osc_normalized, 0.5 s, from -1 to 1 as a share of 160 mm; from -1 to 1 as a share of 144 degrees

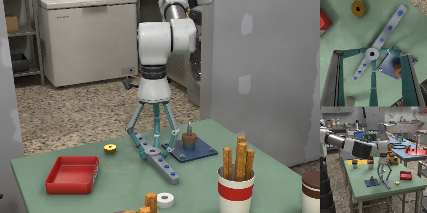R 517 -97 15, 0 0 -100, -99 -16 0, 36, tips 0 -30 199, 20 12 198, -18 10 198. Base. Camera 784 868 522, -26 -90 -36, -96 28 -1

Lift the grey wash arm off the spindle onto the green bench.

[0.001, 0.001, 0.068, 0.000, 0.000, 0.000, 0.55, 0.000, -0.111, 0.025, 0.046, 0.081, 0.022, -0.035, 0.072, 0.013, 0.000, 0.000, 0.000]
